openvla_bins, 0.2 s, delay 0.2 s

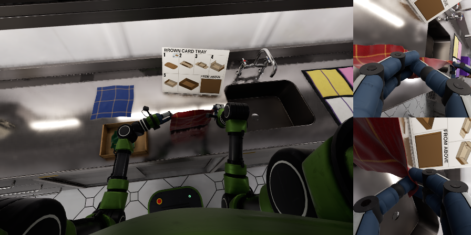R 211 -41 850, -5 -38 92, 10 -92 -37, 0, tips 0 -5 146, 12 4 147, -12 3 148. L -36 -10 834, 63 -23 74, 60 -46 -65, 0, tips 0 5 146, 12 0 146, -12 -5 148. Base. Camera 928, 0 -48 -88

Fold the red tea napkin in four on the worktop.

126 105 125 136 127 128 0 128 128 128 128 128 128 128 128 128 125 105 126 127 130 127 0 128 128 128 128 128 128 128 128 128 128 128 128
